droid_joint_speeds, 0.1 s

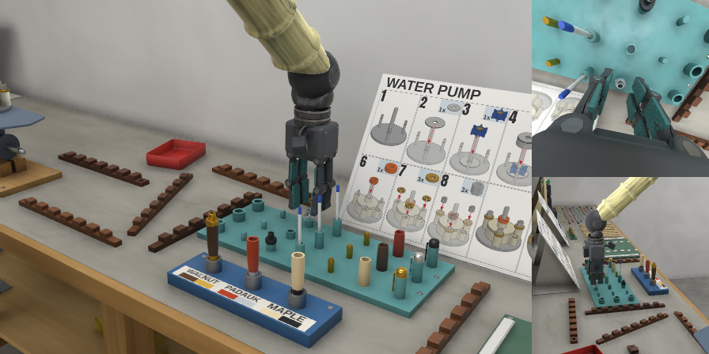R joints 118 1 10 69 -12 -50 2, 928 -154 67, 0 0 -100, -18 98 0, 35. Torso joints 647. Base. Camera 185 -852 509, 63 69 -37, 74 -67 0

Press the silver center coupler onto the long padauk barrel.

[-0.06, -0.01, -0.01, 0.00, 0.00, 0.06, 0.01, 0.69, 0.000, 0.000, 0.000, 0.00]
